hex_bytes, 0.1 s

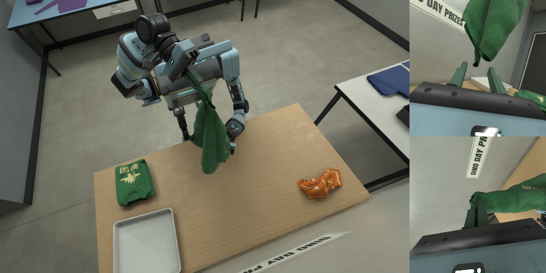R -34 394 370, 60 50 -62, -57 81 10, 3. L 13 922 384, -34 -37 -86, -93 1 37, 47. Base. Camera 1131, -6 87 49, 100 7 0

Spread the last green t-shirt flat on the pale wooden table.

800800800800800800F517FA7FC86780080080092A800800800
